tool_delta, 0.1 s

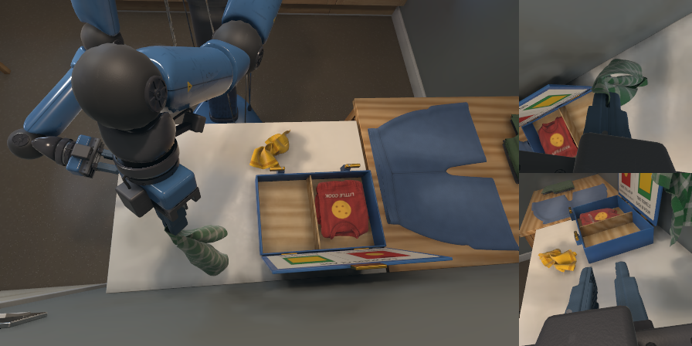R -300 674 235, 96 24 -14, -14 0 -99, 22. L -100 416 55, 5 90 -43, -78 30 54, 2. Base. Camera 947, 7 95 31, 100 -7 0

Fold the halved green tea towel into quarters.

R500500500500500500500 L500499500500498514498 B500500500
